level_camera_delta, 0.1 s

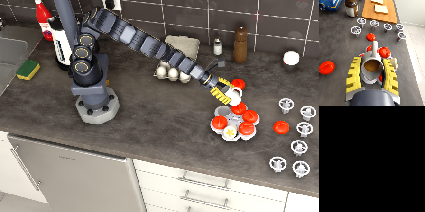R 121 1139 1019, 76 58 -29, -32 -5 -95, 42. Camera 1278, -8 75 65, 99 11 0

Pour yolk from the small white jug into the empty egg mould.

R509504494495502486490
